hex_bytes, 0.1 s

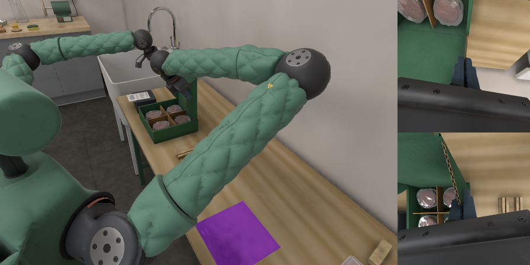R -34 489 891, 44 83 34, 62 -1 -78, 2. L -147 490 1097, 46 88 16, -33 0 95, 3. Base. Camera 702, 2 61 79, 100 -3 0

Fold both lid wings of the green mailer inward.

79B7D57F279B8A5890F908697D97F87AB76376CF9D800800800
